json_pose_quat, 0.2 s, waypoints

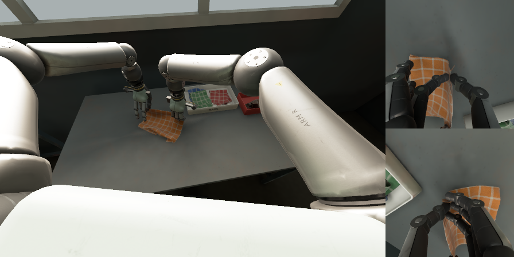R 570 115 886, 3 0 -100, -97 23 -3, 0, tips 0 -9 145, 23 0 145, 0 9 148, -23 -4 145. L 618 312 887, 3 0 -100, 97 -23 3, 0, tips 0 9 146, 23 -77 145, 0 -8 147, -23 -78 145. Base. Head 5 56. Camera 127 8 1443, 55 5 -83, 9 -100 0
{"right": {"position": [0.570, 0.115, 0.886], "rotation": [0.011, -0.620, 0.784, -0.007], "gripper": 0.000, "thumb": [0.000, -0.009, 0.145], "index": [0.023, 0.000, 0.145], "middle": [0.000, 0.009, 0.148], "ring": [-0.023, -0.004, 0.145]}, "left": {"position": [0.618, 0.312, 0.887], "rotation": [0.010, 0.786, 0.619, 0.012], "gripper": 0.000, "thumb": [0.000, 0.009, 0.146], "index": [0.023, -0.077, 0.145], "middle": [0.000, -0.008, 0.147], "ring": [-0.023, -0.078, 0.145]}, "base": [0.000, 0.000, 0.000], "head": [0.086, 0.978]}

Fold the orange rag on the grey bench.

{"right": {"position": [0.562, 0.112, 0.909], "rotation": [0.023, -0.629, 0.777, -0.012], "thumb": [0.000, 0.001, 0.141], "middle": [0.000, 0.000, 0.145]}, "left": {"position": [0.605, 0.309, 0.910], "rotation": [0.013, 0.777, 0.628, 0.021], "thumb": [0.000, -0.003, 0.141], "middle": [0.000, 0.007, 0.140]}, "base": [0.000, 0.000, -0.001]}
